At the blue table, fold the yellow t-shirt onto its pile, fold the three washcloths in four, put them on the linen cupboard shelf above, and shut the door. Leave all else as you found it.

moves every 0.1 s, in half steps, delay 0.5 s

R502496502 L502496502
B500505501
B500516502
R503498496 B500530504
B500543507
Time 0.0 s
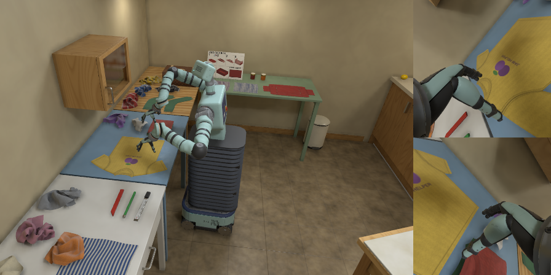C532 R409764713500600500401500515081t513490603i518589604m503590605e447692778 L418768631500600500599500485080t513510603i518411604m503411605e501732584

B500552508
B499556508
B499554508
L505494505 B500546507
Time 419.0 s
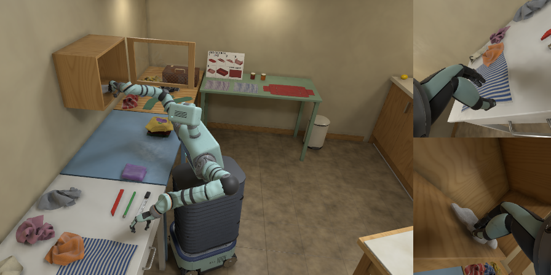C532 R346704714449574544444433548001t513528606i518542606m503540606e434717729 L435775483480598493592521532042t513488605i518433605m504433605e534710491

hold
R502498502
R499500504
hold
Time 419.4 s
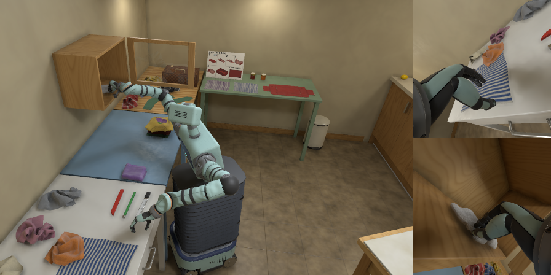C532 R346704714449574544444433548000t514529606i519542605m504537604e434717729 L435775483480598493592521532042t513488605i518433605m504433605e534710491

hold
R502498502
hold
R502498502
R502498502
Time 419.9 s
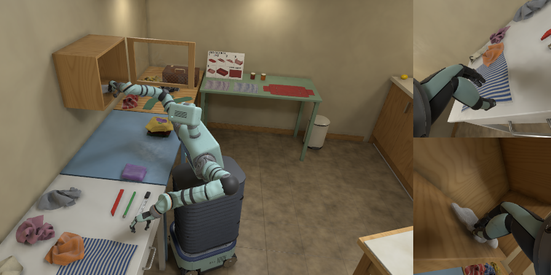C532 R345705714449574544444433548000t513529605i518542606m504533603e434717729 L435775483480598493592521532042t513488605i518433605m504433605e534710491

hold
hold
R502498500
hold
Ri498483492
hold
Ri498483492
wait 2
R502494502
R501488504
R501480504502500502500
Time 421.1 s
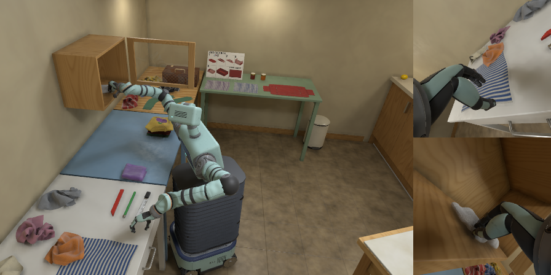C532 R345705715449574544444433548000t513530605i518543606m504533602e434717729 L435775483480598493592521532042t513488605i518433605m504433605e534710491

R499472504
R497466508504500503500
R496460512503500504500
R496458512503500504500
R496458512503500504500
R496458514503500504500
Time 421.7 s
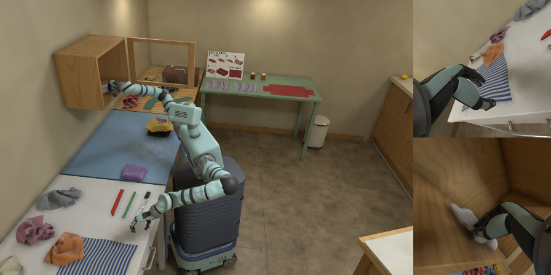C532 R344703715449574544444432548000t513530605i518543606m504533602e434716728 L435775483480598493592521532042t513488605i518433605m504433605e534710491

R496460516503500504500
R496460516503500506500
R494460517503498506500
R494462517503498504500
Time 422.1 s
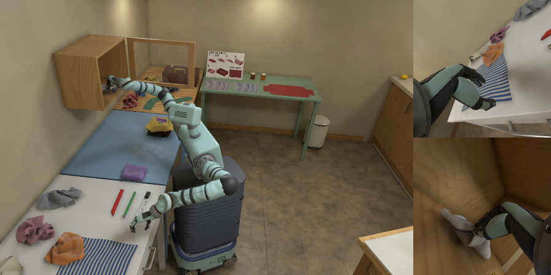C532 R343695717447572546446430547000t513530605i518543606m504533602e434712727 L435775483480598493592521532042t513488605i518433605m504433605e535710491

R494462517503500504500
R493462519503500504500
R493462521505500505500
R491462523505500505500
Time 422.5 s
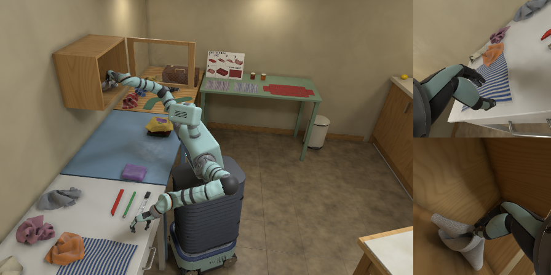C532 R341687720445569547448427545000t513530605i518543606m504533602e435708725 L435775483480598493592521532042t513488605i518433605m504433605e535710491

R491462523503500504500
R491464523503500504500
R493466523503500504500
R493472521503500504500
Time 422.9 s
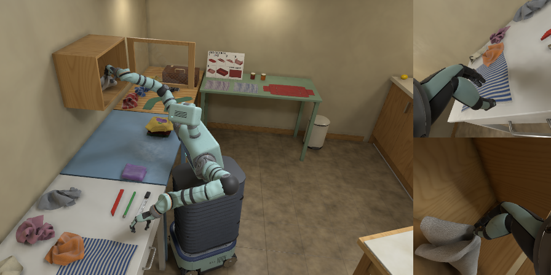C532 R339679724442566548450425543000t513530605i518544606m504533602e435705722 L435775483480598493592521532042t513488605i518433605m504433605e535710491

R493476519t502524490
R496482514502500502500
R501488508
hold
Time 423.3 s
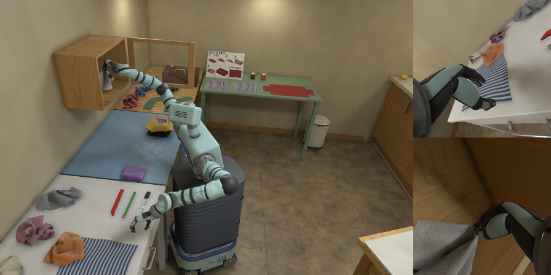C532 R336671729441563550452422541000t513530605i518544606m504533602e435700719 L435775483480598493592521532042t513488605i518433605m504433605e535710491

hold
R502498500500500502500
hold
hold
